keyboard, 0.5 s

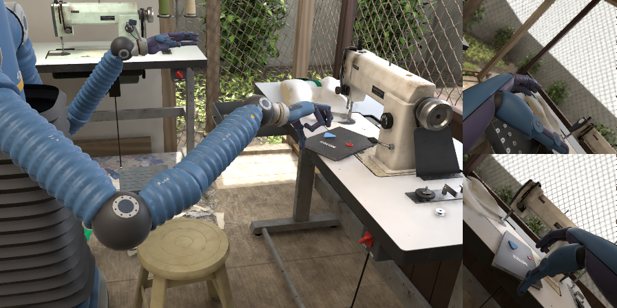R 256 526 1251, 54 79 28, 70 -61 37, 84, tips 15 -8 141, 23 90 142, 6 91 142, -9 31 71. L -151 357 1693, 93 -6 -36, -36 3 -93, 116, tips 15 27 139, 23 -111 142, 6 -111 142, -11 -111 137. Camera 1345, 1 43 90, 100 -3 0

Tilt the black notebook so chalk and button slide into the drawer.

R> d22 f58 w9 i6 l11 x1
